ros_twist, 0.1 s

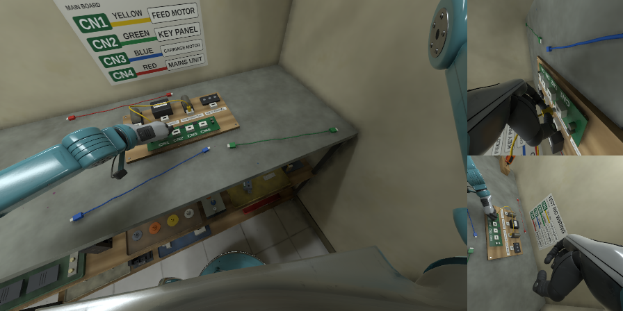R 596 -210 1226, 16 -13 -98, 64 77 0, 8, tips 18 30 107, 18 64 108, 7 43 74. L 587 182 855, 76 17 -62, -24 97 -2, 3, tips 19 -33 106, 18 -58 108, 6 -45 63. Base. Camera 181 -11 1250, 56 -8 -83, -15 -99 0

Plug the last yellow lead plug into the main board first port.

right_twist: {linear: {x: 0.000, y: 0.000, z: 0.000}, angular: {x: 0.00, y: 0.00, z: 0.00}}
right_gripper: {position: 0.008}
right_thumb: {thumb_x: 0.000, thumb_y: 0.000, thumb_z: 0.000}
right_index: {index_x: 0.000, index_y: 0.000, index_z: 0.000}
right_middle: {middle_x: 0.000, middle_y: 0.000, middle_z: 0.000}
left_twist: {linear: {x: 0.006, y: 0.007, z: -0.006}, angular: {x: 0.09, y: -0.19, z: -0.01}}
left_gripper: {position: 0.000}
left_thumb: {thumb_x: 0.000, thumb_y: 0.000, thumb_z: 0.000}
left_index: {index_x: 0.000, index_y: 0.000, index_z: 0.000}
left_middle: {middle_x: 0.000, middle_y: 0.000, middle_z: 0.000}
cmd_vel: {linear: {x: 0.000, y: 0.000}, angular: {z: 0.00}}
